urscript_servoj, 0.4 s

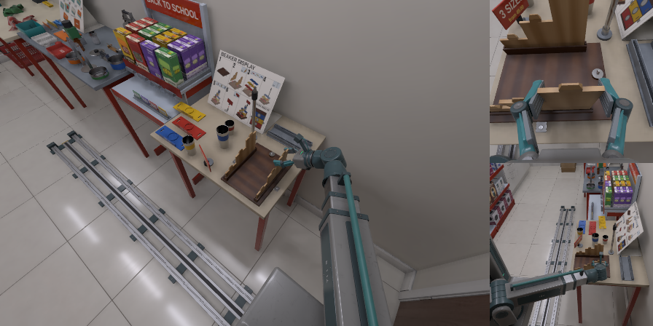R joints -28 81 42 51 55 -63 98, 529 442 930, -2 82 -57, 100 2 0, 71. Torso joints 658. Base. Camera 11 216 1638, 45 37 -81, 64 -77 0
servoj([-0.4859, 1.4102, 0.042, 0.051, 0.9672, -1.0995, 1.7074])
rq_move(68)
set_torso([0.658])
set_base([0.000, 0.000, 0.0000])

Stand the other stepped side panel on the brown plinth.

servoj([-0.4840, 1.4087, 0.042, 0.052, 0.9683, -1.1000, 1.7043])
rq_move(17)
set_base([0.000, 0.000, -0.0001])
